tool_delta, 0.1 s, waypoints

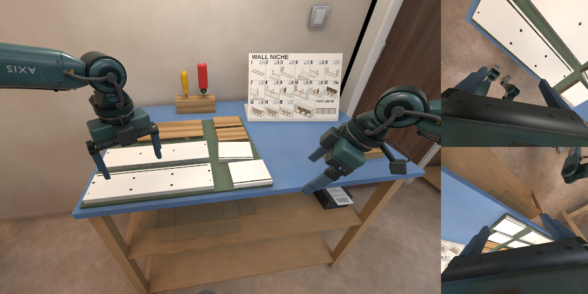R 217 332 344, -38 90 20, -45 1 -89, 110. L -206 313 356, 0 100 0, 81 1 59, 110. Base. Head -4 37. Camera 1266, 0 60 80, 100 0 0

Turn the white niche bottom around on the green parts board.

R500501499 L543531551500500410500
